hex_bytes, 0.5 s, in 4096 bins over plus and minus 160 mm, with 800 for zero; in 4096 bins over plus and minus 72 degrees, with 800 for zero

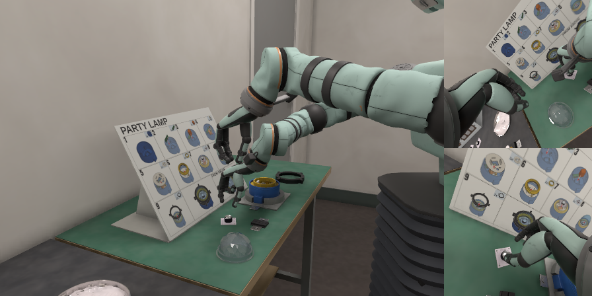R 13 342 844, -18 97 -18, -71 0 71, 19, tips 13 17 104, 13 61 105, 5 37 62. L 23 184 688, 0 100 0, 89 0 -46, 7, tips 12 -29 104, 18 -49 105, 4 -49 106. Camera 401, 0 23 97, 100 1 0

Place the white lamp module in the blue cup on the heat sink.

78B80F974800800800C248008008008008008008008008008017FF800800800800E9F800800800800800800800800800
